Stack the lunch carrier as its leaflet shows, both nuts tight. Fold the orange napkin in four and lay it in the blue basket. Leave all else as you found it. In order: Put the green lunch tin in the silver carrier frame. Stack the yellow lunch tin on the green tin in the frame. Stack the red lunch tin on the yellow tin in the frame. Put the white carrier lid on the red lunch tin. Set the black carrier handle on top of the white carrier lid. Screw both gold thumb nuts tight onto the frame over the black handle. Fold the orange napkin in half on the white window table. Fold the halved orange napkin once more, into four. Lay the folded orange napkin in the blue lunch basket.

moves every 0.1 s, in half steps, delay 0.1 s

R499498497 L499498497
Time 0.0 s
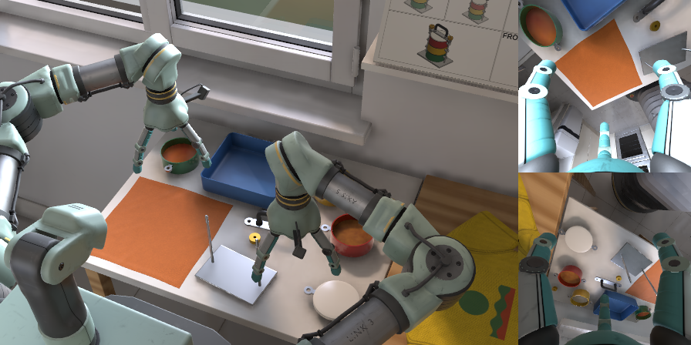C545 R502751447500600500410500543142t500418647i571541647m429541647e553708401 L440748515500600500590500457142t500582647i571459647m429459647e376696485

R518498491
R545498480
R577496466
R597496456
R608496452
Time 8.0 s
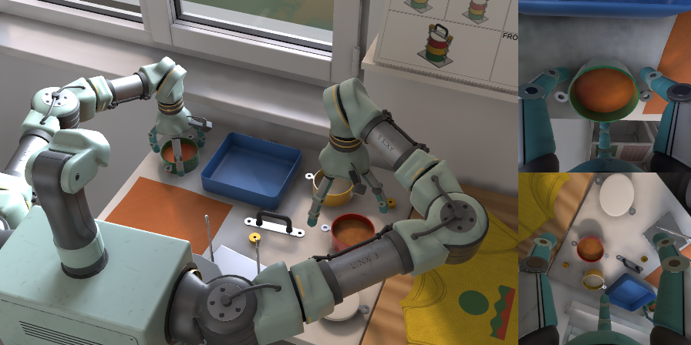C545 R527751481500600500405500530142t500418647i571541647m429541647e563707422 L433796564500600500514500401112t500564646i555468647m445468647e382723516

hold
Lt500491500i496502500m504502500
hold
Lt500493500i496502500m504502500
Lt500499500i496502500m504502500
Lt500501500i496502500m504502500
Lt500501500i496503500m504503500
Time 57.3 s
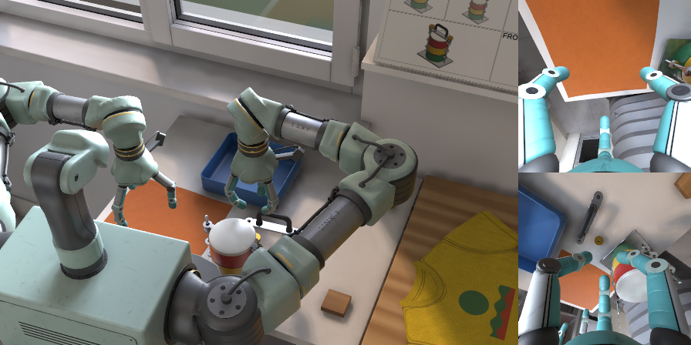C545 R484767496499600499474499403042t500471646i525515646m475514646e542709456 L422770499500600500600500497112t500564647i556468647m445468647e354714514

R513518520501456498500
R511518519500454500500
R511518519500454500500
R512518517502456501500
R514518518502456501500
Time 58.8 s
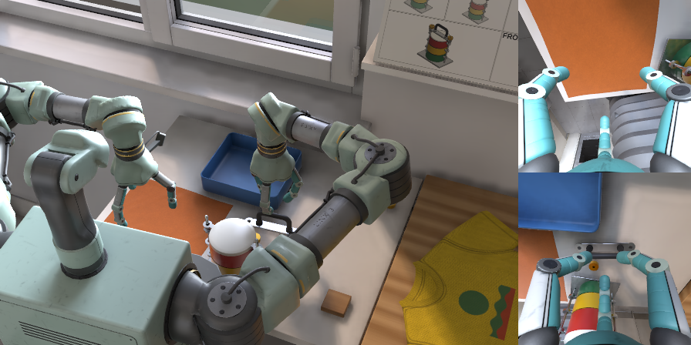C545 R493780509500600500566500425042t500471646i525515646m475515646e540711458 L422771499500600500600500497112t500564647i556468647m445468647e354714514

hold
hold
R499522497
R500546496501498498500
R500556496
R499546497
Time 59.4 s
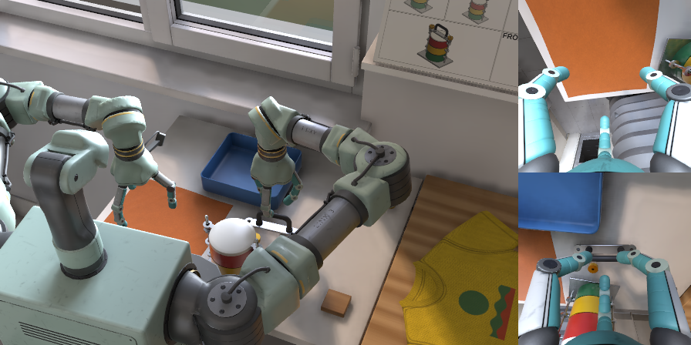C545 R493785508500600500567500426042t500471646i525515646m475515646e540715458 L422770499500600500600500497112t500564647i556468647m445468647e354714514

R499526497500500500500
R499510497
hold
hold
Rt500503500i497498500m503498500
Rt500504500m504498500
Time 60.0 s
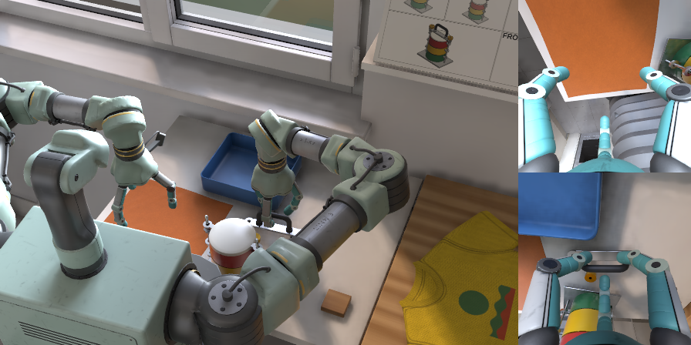C545 R493790508500600500567500426042t500471646i525515646m475515646e540717458 L422770499500600500600500497112t500564647i556468647m445468647e354714514

Ri496498500m504498500
Rt500504500i496498500m504498500
Rt500504500i496498500m504498500
Rt500504500i496498500m504498500
Rt500504500i496498500m504497500
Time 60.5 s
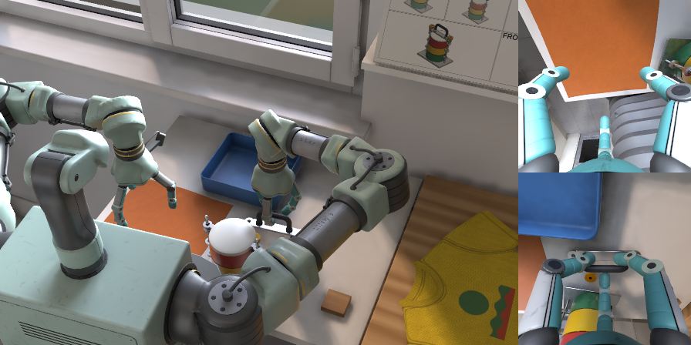C545 R493790508500600500567500426029t500477646i519512646m481511646e540717458 L422770499500600500600500497112t500564647i556468647m445468647e354714514

Rt500504500i496498500m504497500
Rt500504500i496497500m504497500
Rt500504500i496497500m504498500
Rt500504500i496497500m501500500
Rt500504500i496498500
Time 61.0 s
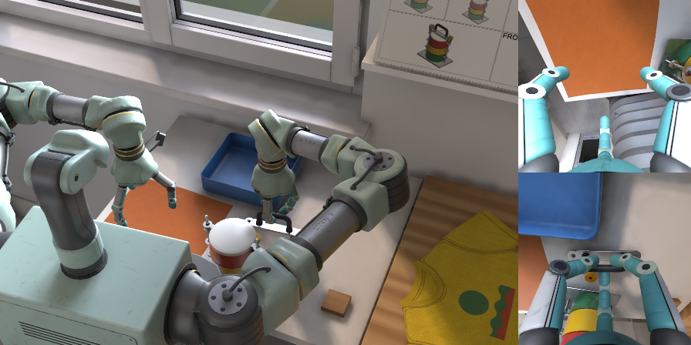C545 R493790508500600500567500426018t500483646i514508647m485509647e540717458 L422770499500600500600500497112t500564647i556468647m445468647e354714514

Rt500504500i495498500m500500499
Rt500505500i500501500
Rt500505500
Rt500505500
Rt500502499i497498499m503498499
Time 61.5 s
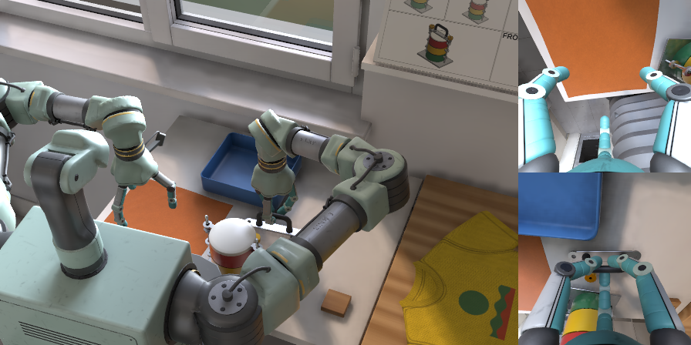C545 R493790508500600500567500426015t500488647i513507647m483510647e540717458 L422770499500600500600500497112t500564647i556468647m445468647e354714514

Rt500505497i491495496m509494496
Rt500508495i487492493m514491493
Rt500510495i487493493m515491492
R499492497t500510495i490497495m516490491
R496468494t500509495i492499496
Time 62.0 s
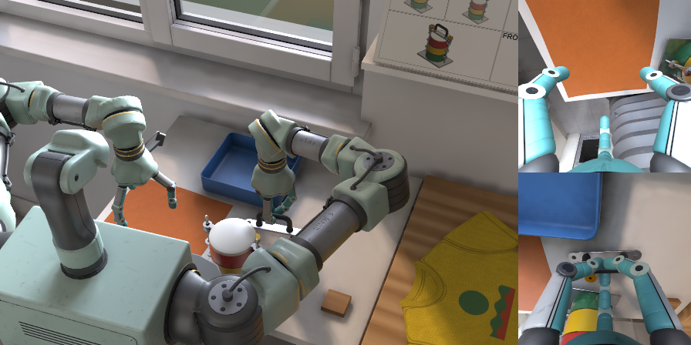C545 R493790508500600500567500426007t500491646i507502644m485510647e540717458 L422770499500600500600500497112t500564647i556468647m445468647e354714514

R491440487500502500500i492500497m515489492
R485414472500506500500m514489492
R475402459500510500500
R471398450500512500500
R466398446500512500500i491501497
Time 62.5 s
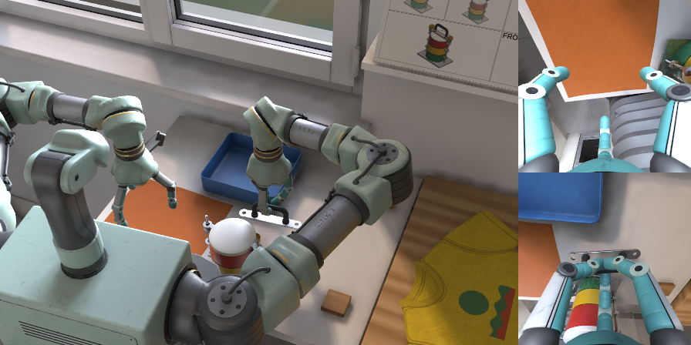C545 R490775503500600500564500423007t500492645i507502644m484510647e541707456 L422770499500600500600500497112t500564647i556468647m445468647e354714514

R467398444500512500500
R465400443499510502500t499508496i491501496m514488491
R463404440497510501500
R459412433498510499500
R454428422498512499500t499508496i492502497
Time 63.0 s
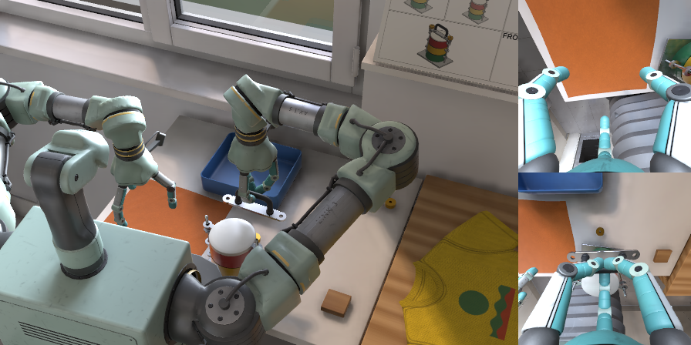C545 R482753491500600500557500418007t500491645i506502644m484509647e540694453 L422770499500600500600500497112t500564647i556468647m445468647e354714514

R449448413500512500500i491496494m515492492
R446470409499510502500
R447484412499510502500e481502520
R452494421497510501500
R457498432498508499500
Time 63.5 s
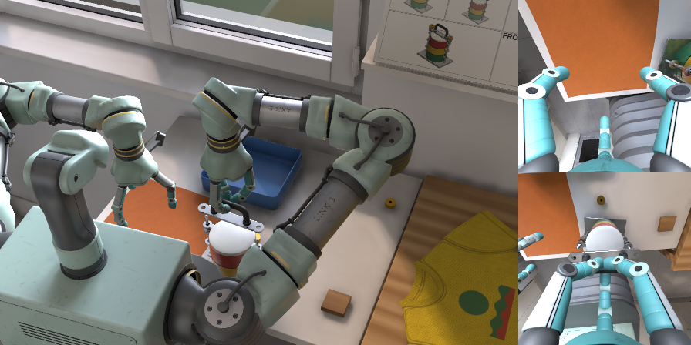C545 R470744472500600500550500413007t500491646i506502644m484510647e537690455 L422770499500600500600500497112t500564647i556468647m445468647e354714514

R473500456m514490492
hold
hold
R501496498499500502500
hold
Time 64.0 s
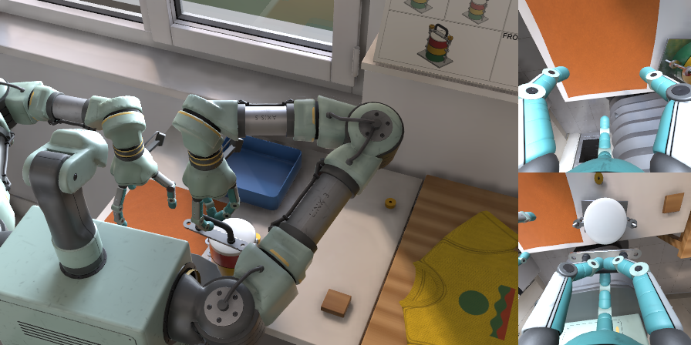C545 R465744465501600500548500412007t500491646i506502644m484510647e534690457 L422771499500600500600500497112t500564647i556468647m445468647e354714514

R502498501t500508495i490498495m514489492
R513498520497504501500
R525500539495510502500
R533504552495512502500
R532510549497508501500
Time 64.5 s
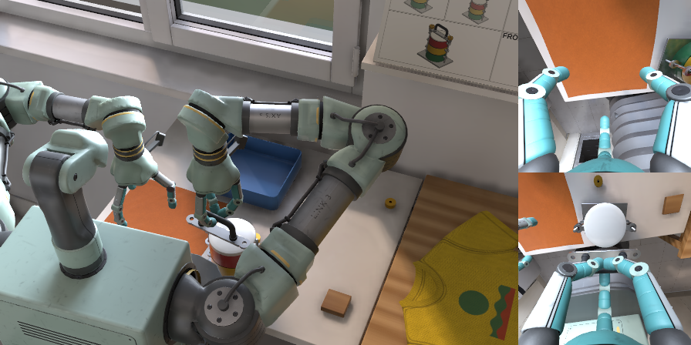C545 R468745469499600497544498410006t500491645i506502644m484509647e537692455 L422770499500600500600500497112t500564647i556468647m445468647e354714514

R524518534500504500500
R512524517
R504520506
hold
hold
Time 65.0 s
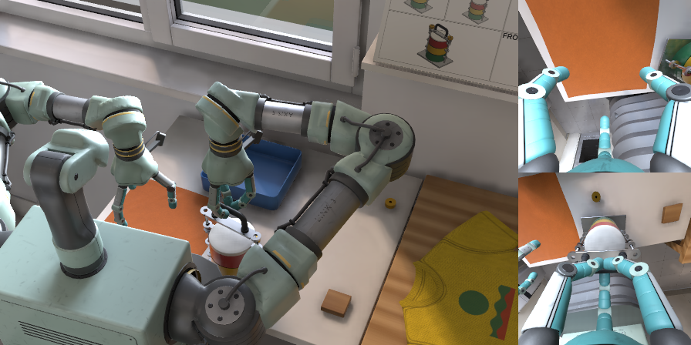C545 R472749475499600497542497409006t500491645i506502644m484509647e539695455 L422770499500600500600500497112t500564647i556468647m445468647e354714514

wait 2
R499500497498498499500
R499506497495496497500
R499510497
R499510497
R501510498
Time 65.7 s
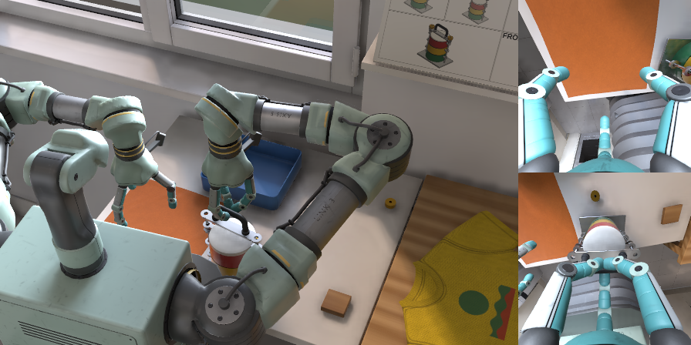C545 R472751475500600494543495410006t500491645i506502644m484509647e538695456 L422771499500600500600500497112t500564647i556468647m445468647e354714514

R501510498
R501512498t500508496i490499496m514489492
R499510497
R499510497
R499510497
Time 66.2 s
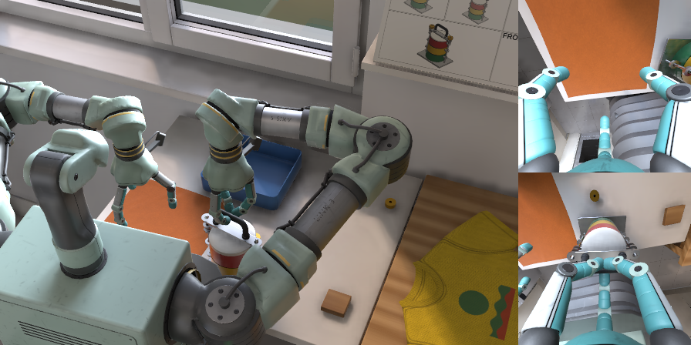C545 R472754475500600494543495410007t500491645i506502644m484509647e539697456 L422770499500600500600500497112t500564647i556468647m445468647e354714514

R499510497
R499510497
hold
hold
hold
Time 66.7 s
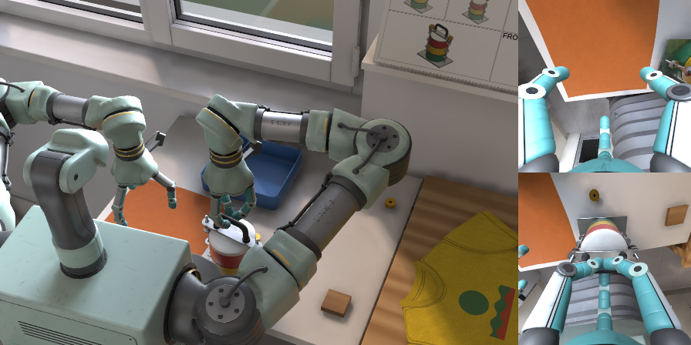C545 R472756475500600494543495410006t500491645i506502644m484509647e539699457 L422770499500600500600500497112t500564647i556468647m445468647e354714514

Rt500504498i495500498m507494496 Lt500491500i494504500m506503500
Rt500501500i499500500m501500500 Lt500487500i491505500m509505500
Rt500498500i501501500m499501500 Li491505500m510505500
Rt500497500i502502500m498501500 Lt500494500i490505500m510505500
Rt500496500i503502500m497501500 Lt500497500i490506500m510505500
Rt500491500i510507501m494503499 Lt500497500i490506500m510506500
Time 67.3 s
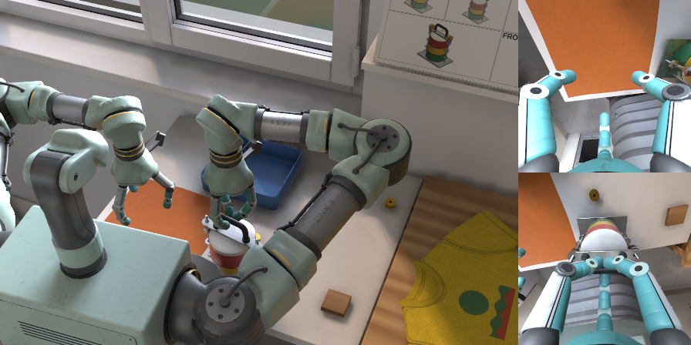C545 R472756475500600494543495410011t500489646i507502644m482510647e539699457 L422771499500600500600500497089t500551647i546473647m455474647e354714514

Rt500486500i515510501m491506499 Lt500495500i490506500m510506500
Rt500488501i513509502m494504500 Lt500489500i489506500m511506500
Rm499501500 Lt500488500i489506500m511507500
Rm502499500 Lt500488500i495503500m505503500
Rt500499500 Lt500488500i495503500m505503500
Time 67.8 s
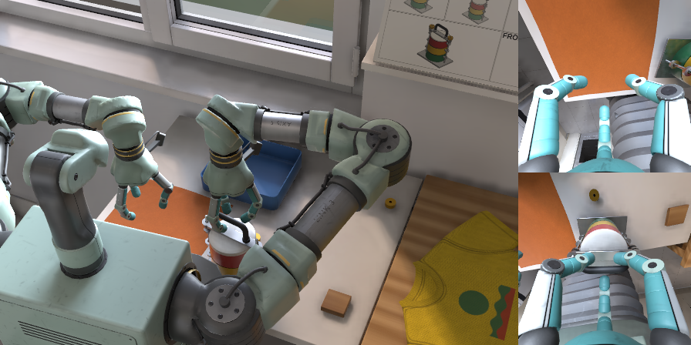C545 R472756475500600494543495410038t500474647i522512646m475515647e539699457 L422770499500600500600500497054t500539647i529483647m472484647e354714514

Lt500496499i493504498m507504498
Lt500497500i497502500m502501500
Lt500495499i495503498m505503498
R502484496 L514494503500494500500t500490497i491505496m510506496
R506456496 L543490512500482500500t500499500i501499500m498499500
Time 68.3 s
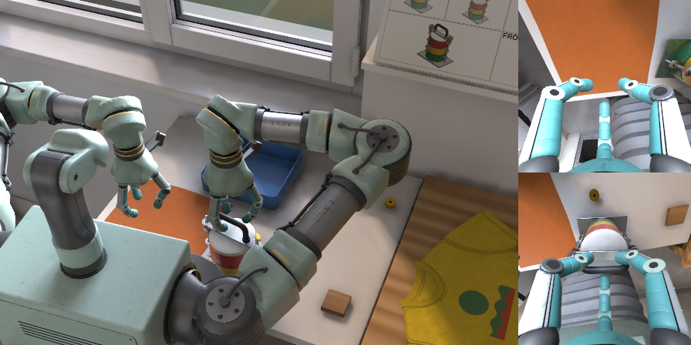C545 R472756475500600494543495410038t500473647i523513647m476514647e539699457 L422770499500600500600500497041t500530646i524486646m476486646e354714514

R524438487 L572484522500472500500
R554440475502500501500 L591480529500464500500
R581462462 L599478530502460501500
R598486454504500500500 L603478530502458501500e596500504
R604504451 L604478528503458499500
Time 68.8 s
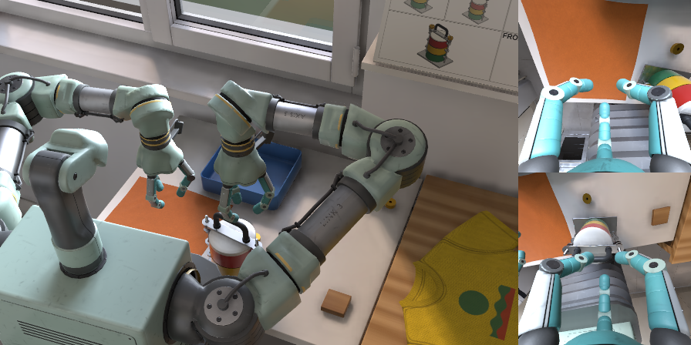C545 R481746472500600495543496410038t500473647i523513647m476514647e545693447 L438768504500600499598500518041t500529646i524486646m475486646e369713516

R606510452503500499500 L602480528501458498500
R603512452503500499500 L603480517501460498500
R601512453503500499500 L602484501500460500500
R598512454503500499500 L598488477500458500500
R593510456503500499500 L591494455501458498500
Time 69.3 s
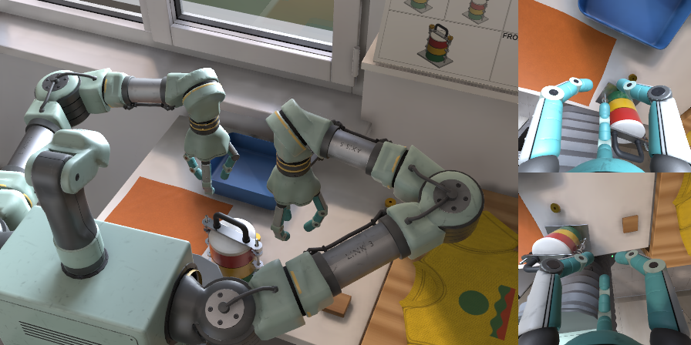C545 R505749461499600498543498410038t500473647i523513647m476514647e561698421 L462764509500600499587501549042t500529646i524486646m475485646e392711514

R570508465503500499500 L579512443501458498500
R536504480 L566538441501460498500
L547568454500466500500
R497498501 L526590475e531580486
R497496501501500498500 L509598491
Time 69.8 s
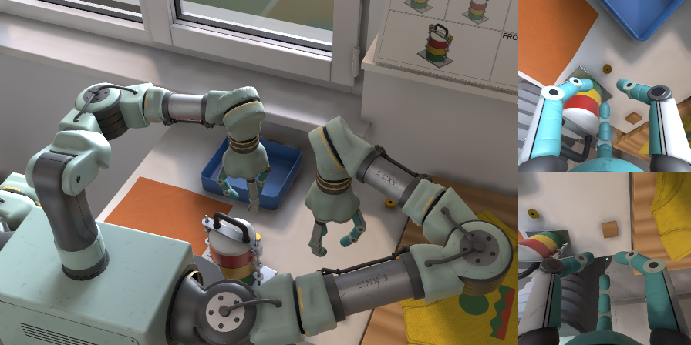C545 R519751455499600500543500410038t500473647i523513647m476514647e566702405 L481771498499600500566501575042t500529646i524486646m475485646e412721508

L500592496
L497570496
L497536496
hold
hold
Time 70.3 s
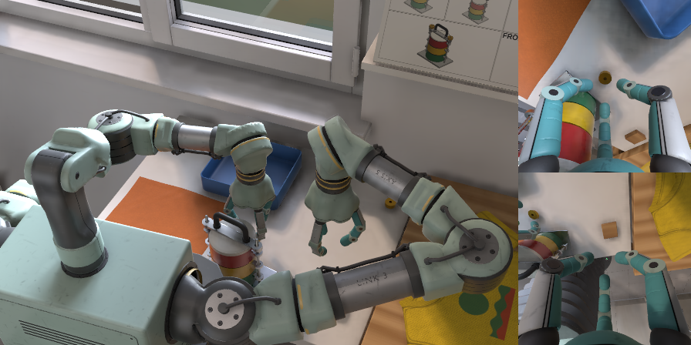C545 R519751455500600500543500410038t500473647i523513647m476514647e566702404 L482788497500600499565501576042t500529646i524486646m475485646e412731508

hold
hold
R496498500
hold
R496496500
R496496500
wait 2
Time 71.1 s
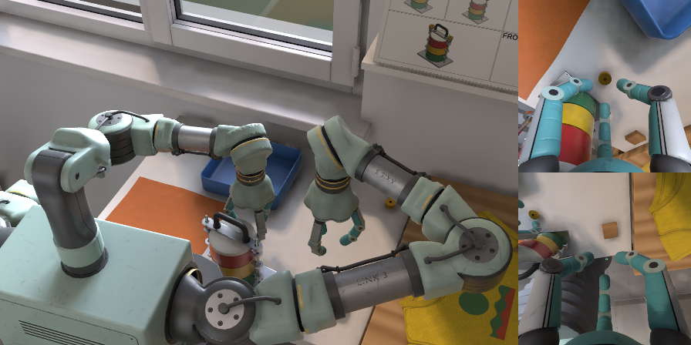C545 R519751455500600500543500410038t500473647i523513647m476514647e566702405 L482788497500600500565501576042t500529646i524486646m475485646e412731508

hold
L499524502501500498500
L500550504
L498562504
L497552501
L498530499
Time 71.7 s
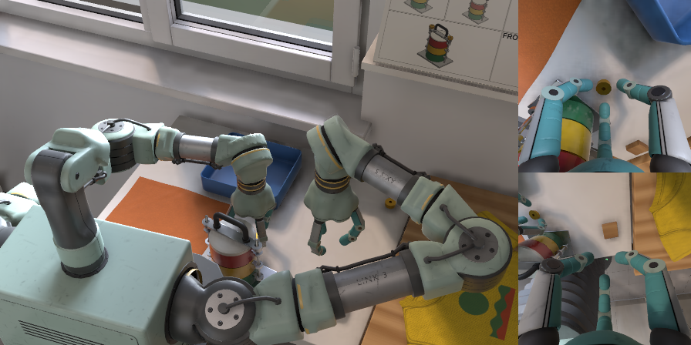C545 R519751455500600500543500410038t500473647i523513647m476514647e566702405 L482797498500600500565500576042t500529646i524486646m475485646e412737507

hold
hold
hold
Rt500498500i502502500m499501500 Lt500496500i497502500m503502500
hold
Rt500498500 Lt500496500i497502500m504502500
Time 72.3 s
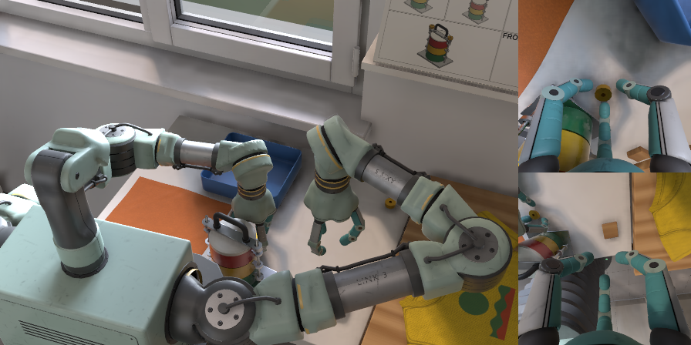C545 R519751455500600500543500410040t500472647i524514647m476514647e566702405 L482799498500600500565500576037t500526646i523487646m477487646e412739506

Lt500496500i497502500m504502500
Lt500496500i497502500m504502500
Lt500496500i497502500m504502500
Lt500496500i497502500m504502500
Lt500496500i497502500m504502500
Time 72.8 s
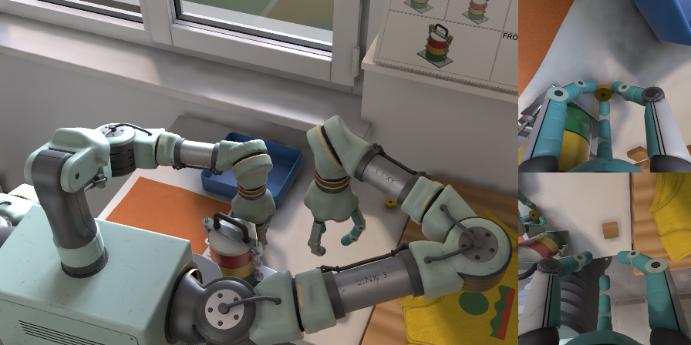C545 R519751455500600500543500410042t500471647i525515647m475515647e566702405 L482799498500600500565500576026t500520646i519489646m482489646e412739506

Lt500496500i496502500m504502500
Lt500501500i499501500m504502500
Lt500498499i498501499m502501499
Lt500494497i493504496m507504496
Lt500489496i488507494m511506494
Lt500492497i491505496m508505496
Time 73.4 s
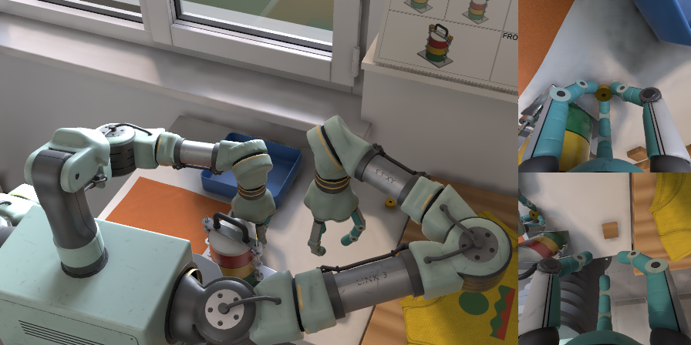C545 R519751455500600500543500410042t500471647i525515647m475515647e566702405 L482799498500600500565500576020t500517646i517490646m485491646e412739506

R499500502500498500500 L496492498
R513512524500492500500 L496466498t500494497m508505496
R529526550500484500500 L498434499i491506496
R545540577500478500500 L500402500
R552548590500474500500 L498386499
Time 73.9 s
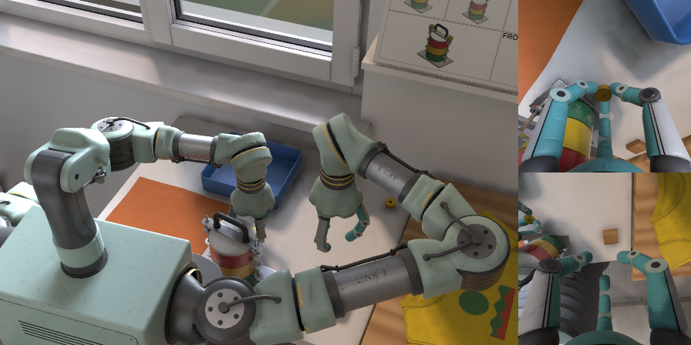C545 R524755463499600500551500414042t500471647i525515647m475515647e566703408 L482790498500600500565500576020t500517646i517490646m485492646e412732508

R556552596501472498500 L498384499e509424504
R557552597501472498500 L496394498e508434502
R557552597501472498500 L497428496
R559550598503472499500 Lt500492497i490507495m511505495
R558552600503470499500 Lt500491496i488508494m512506494
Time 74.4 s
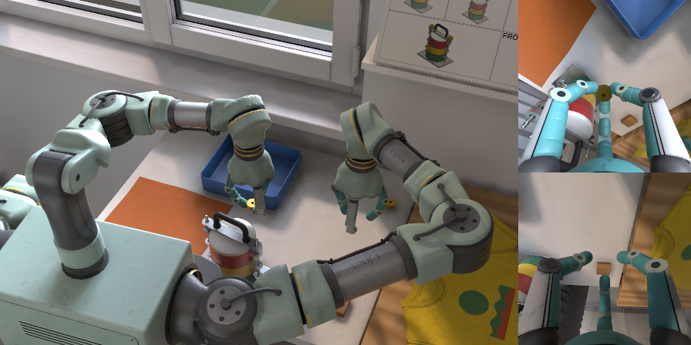C545 R537768486500600499568499427042t500471647i525515647m475515647e563707421 L482770498501600500565500576020t500517646i517490646m485492646e412719508

R558552600503470499500 Lt500490495
R558552600503470499500 Lm512506494
R557552597503472499500 Lt500490496
R556550596503472499500 Lt500491496i487508493
R553548592503472499500
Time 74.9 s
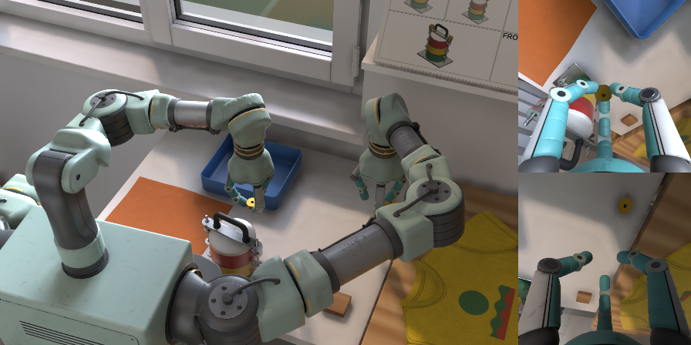C545 R550779506499600499582500443042t500471647i525515647m475515647e558711434 L482770498500600500565500576020t500517646i517491646m485491646e412719508

R549544586501474498500
R540538573501478498500
R524522547
R508506520503494499500
hold
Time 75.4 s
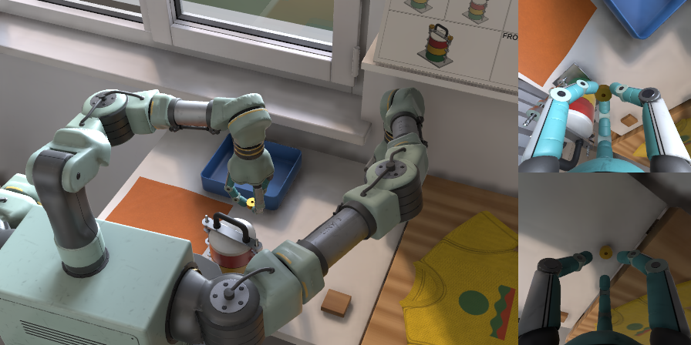C545 R560788523500600499590500457042t500471647i525515647m475515647e545718454 L482770498500600500565500576020t500517646i517491646m485491646e412719508

hold
hold
hold
hold
L497498501
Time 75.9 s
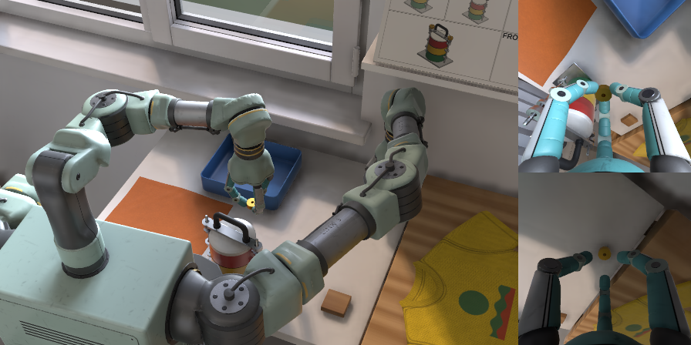C545 R560788523500600500590500457042t500471647i525515647m475515647e545719454 L482770498500600500565500576020t500517646i517491646m485491646e412719508

R495496496 L497498501
R495496496
hold
hold
R497522496
R498546495
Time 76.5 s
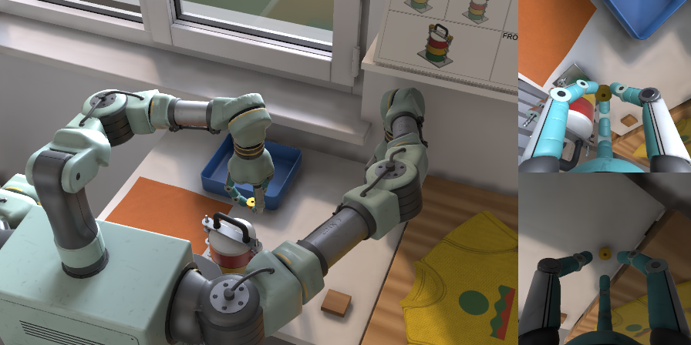C545 R560789523500600500590500457042t500471647i525515647m475515647e545719454 L482770498500600500565500576020t500517646i517491646m485491646e412719508

R497558492
R498548495
R497528496
hold
hold
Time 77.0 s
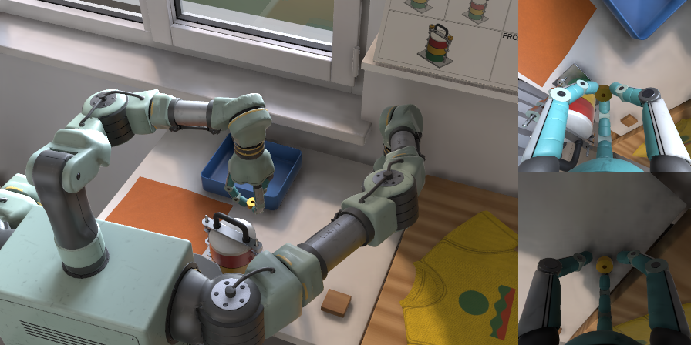C545 R560799522500600500590500457042t500471647i525515647m475515647e544725455 L482770498500600500565500576020t500517646i517491646m485491646e412719508

hold
R497496496
hold
R500496496
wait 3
Rt500504500i497498500m504498500
Rt500505500i496497500m504497500
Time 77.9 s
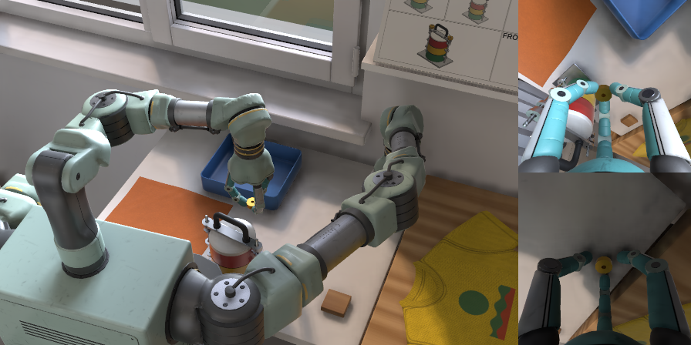C545 R560799522500600500590500457042t500471647i525515647m475515647e544725454 L482770498500600500565500576020t500517646i517491646m485491646e412719508

Rt500505500i496497500m504497500
Rt500505500i496497500m504497500
Rt500505500i496498500m504497500
Rt500505500i495498500m505498500
Rt500505500i495498500m505498500
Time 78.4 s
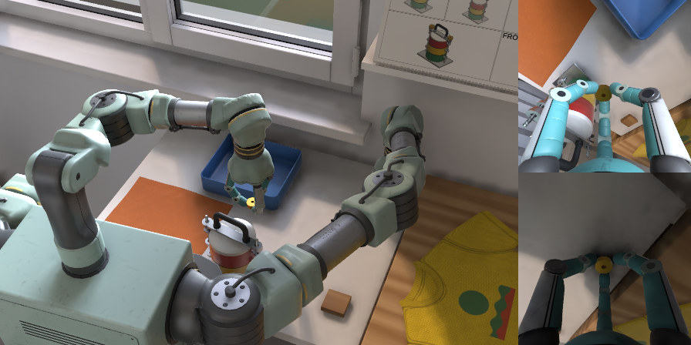C545 R561799522500600500590500457027t500479647i519511647m481510647e544725454 L482770498500600500565500576020t500517646i517491646m485491646e412719508

Rt500505500i496497500m505498500
Rt500501499i498499499m502499499
Rt500504497i493496496m507496496
Rt500509495i488493493m511493493
Rt500511495i486492492m514492492
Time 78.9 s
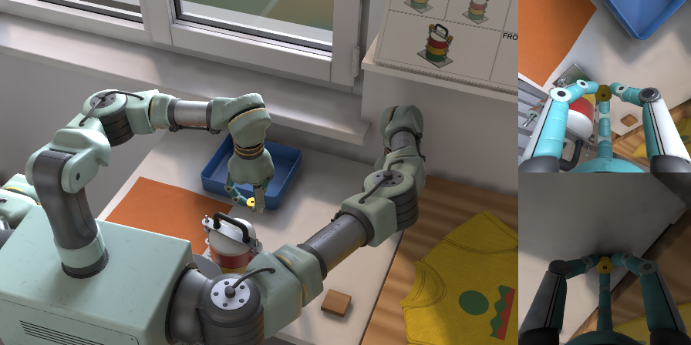C545 R561799522500600500590500457021t500482646i516510646m484509646e544725454 L482770498500600500565500576020t500517646i517491646m485491646e412719508

R494492495m513492493 L495492497500498500500
R482474487500502500500i487493494 L487472496500490500500
R469456476500506500500 L478446491500482500500
R445454458500514500500 L470422488500476500500
R426466442500520500500 L465408485500472500500
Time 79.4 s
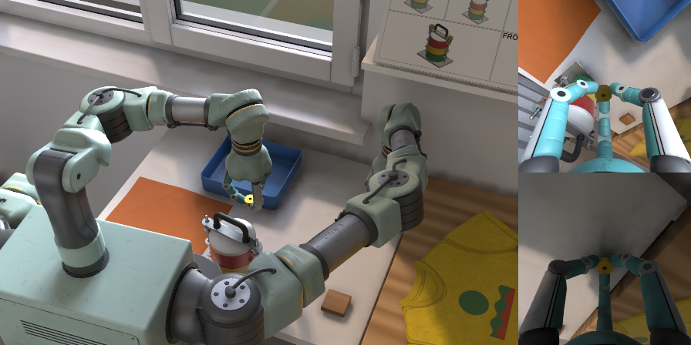C545 R558796521500600500590500456020t500482646i516509646m485509646e547722452 L480767498500600500561500580020t500517646i517491646m485491646e411717509

R413468431500524500500 L464406487500470500500
R413456433500526500500 L466412488500470500500
R415440436500528500500 L476438490499480502500
R422428442500528500500 L487468496499490502500
R425420444499528502500
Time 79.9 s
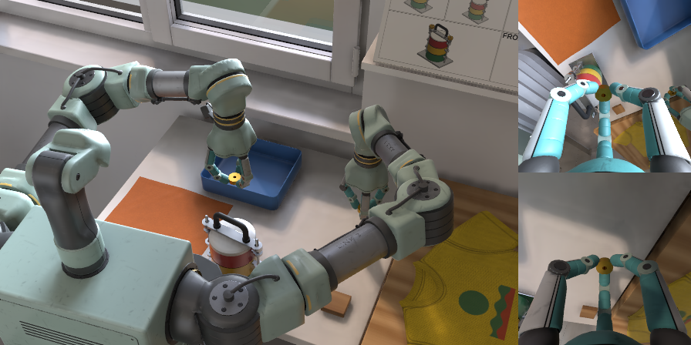C545 R539785506501600501579500439020t500482646i516509646m485509646e557714437 L473747495500600500542500591020t500517646i517491646m485491646e406704509

R426418446499526502500 L498498499
R429418445497526501500
R428416447497526501500
R428416447497528501500
R428418447500528500500
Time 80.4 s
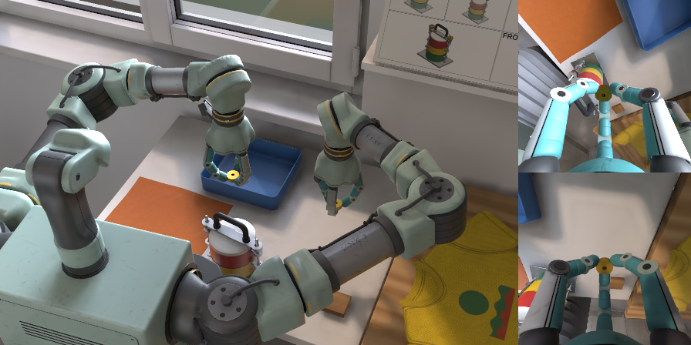C545 R522767494500600500564500423020t500482646i516509646m485509646e558705433 L473747495500600500541501591020t500517646i517491646m485491646e406704509

R430422448500526500500
R437428451500522500500
R457450466497516501500
hold
hold
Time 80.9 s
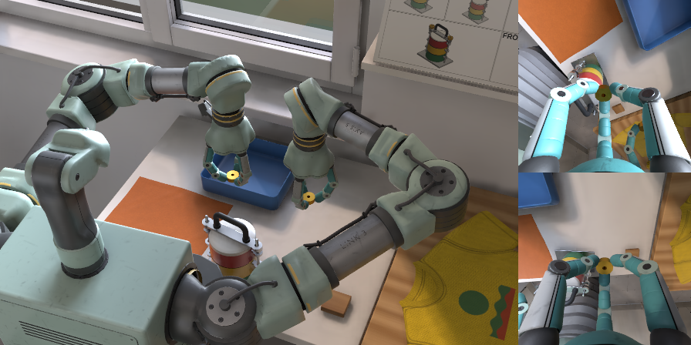C545 R510752484500600500550500414020t500482646i516509646m485509646e557699432 L473747495500600500541500591020t500517646i517491646m485491646e406704509

hold
hold
hold
hold
R496496500
L497496496
